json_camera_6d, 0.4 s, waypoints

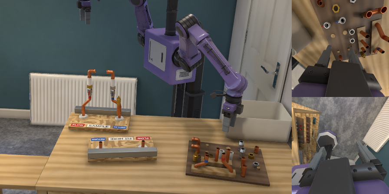R -376 -476 2151, -4 91 40, -46 -38 80, 94. L 367 130 1541, -5 91 41, -57 30 -76, 55. Base. Camera 878, 4 -91 -41
{"right": {"position": [-0.376, -0.476, 2.151], "rotation": [-0.886, 0.151, -0.437, -0.461, -0.378, 0.803], "gripper": 0.094}, "left": {"position": [0.367, 0.130, 1.541], "rotation": [0.817, 0.275, -0.508, -0.575, 0.304, -0.760], "gripper": 0.055}, "base": [0.000, 0.000, 0.000]}

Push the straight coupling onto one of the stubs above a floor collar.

{"right": {"position": [-0.376, -0.476, 2.151], "rotation": [-0.887, 0.150, -0.438, -0.461, -0.379, 0.803], "gripper": 0.094}, "left": {"position": [0.511, 0.194, 1.578], "rotation": [0.869, 0.233, -0.436, -0.493, 0.333, -0.804], "gripper": 0.055}, "base": [0.000, 0.000, 0.000]}
